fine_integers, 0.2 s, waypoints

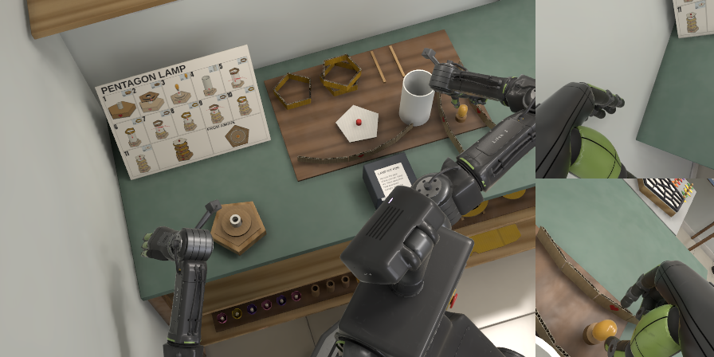R 111 -673 96, 0 -1 -100, -58 -82 1, 23, tips 15 20 124, 15 73 125, 7 44 75, -10 41 67, -21 39 60. L 534 105 245, 0 0 -100, -100 0 0, 96, tips 15 12 123, 21 -106 124, 4 -106 125, -13 -107 122, -28 -104 102. Base. Camera -68 450 1740, 30 -36 -88, -87 -48 -9
11125,-67262,9612,29880,-9455,-22,2312,1515,2038,12430,1532,7332,12529,661,4369,7471,-968,4066,6660,-2092,3925,5993,53360,10500,24495,-22222,22205,41,9600,1509,1197,12310,2108,-10566,12423,399,-10620,12530,-1252,-10689,12155,-2813,-10438,10221,0,0,0

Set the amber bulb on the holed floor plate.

10906,-67100,7790,29882,-9457,-26,2199,1520,2333,12431,1527,7090,12530,660,4369,7480,-969,4064,6662,-2068,3928,6004,53355,10494,24499,-22218,22203,20,9600,1509,1197,12309,2108,-10566,12423,399,-10620,12529,-1252,-10689,12155,-2813,-10438,10221,11,5,2
